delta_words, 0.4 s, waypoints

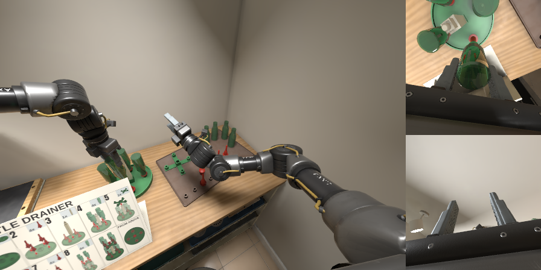R -142 333 482, -68 -25 69, -4 95 30, 56. L -365 448 361, 0 100 0, 95 0 -32, 49. Base. Head -9 40. Camera 712, 0 65 76, 100 0 0

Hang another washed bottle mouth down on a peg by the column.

R left 1 near 1 tipaway 0 L right 1 down 45 tipaway 0 close 10 B500500500
